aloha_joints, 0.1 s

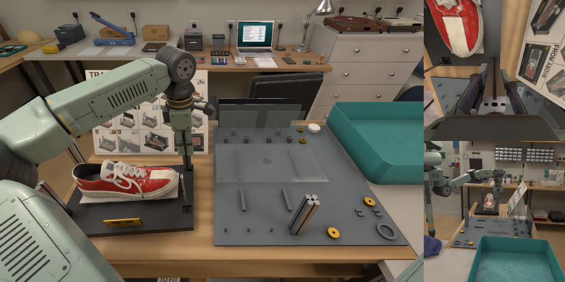R joints -32 105 78 106 72 97 39, 655 -183 126, 0 0 -100, 91 -42 0, 24. Torso joints 619. Base. Head -29 41. Camera 230 -40 536, 66 -36 -66, -48 -88 0
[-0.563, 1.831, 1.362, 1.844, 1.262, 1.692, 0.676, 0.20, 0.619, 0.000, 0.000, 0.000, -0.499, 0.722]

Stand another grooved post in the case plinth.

[-0.567, 1.820, 1.383, 1.859, 1.277, 1.670, 0.673, 0.10, 0.618, 0.000, 0.000, 0.000, -0.499, 0.722]
